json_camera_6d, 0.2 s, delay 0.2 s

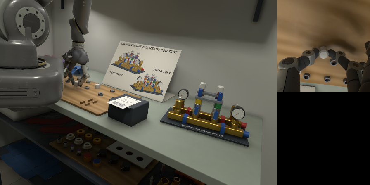R -327 -57 1005, -14 94 31, -91 -25 33, 18, tips 0 -22 175, 30 107 170, 0 19 177, -30 110 169. Camera 330, 12 -95 -30
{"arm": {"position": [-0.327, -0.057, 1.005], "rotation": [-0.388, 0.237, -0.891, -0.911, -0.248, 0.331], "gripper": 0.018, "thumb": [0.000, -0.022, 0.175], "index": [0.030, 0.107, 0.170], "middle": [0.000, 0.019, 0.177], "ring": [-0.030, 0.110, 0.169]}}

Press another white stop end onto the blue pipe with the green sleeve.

{"arm": {"position": [-0.254, -0.074, 0.962], "rotation": [-0.402, 0.231, -0.886, -0.905, -0.249, 0.346], "gripper": 0.004, "thumb": [0.000, -0.009, 0.169], "index": [0.030, 0.099, 0.175], "middle": [0.000, -0.003, 0.168], "ring": [-0.030, 0.108, 0.170]}}
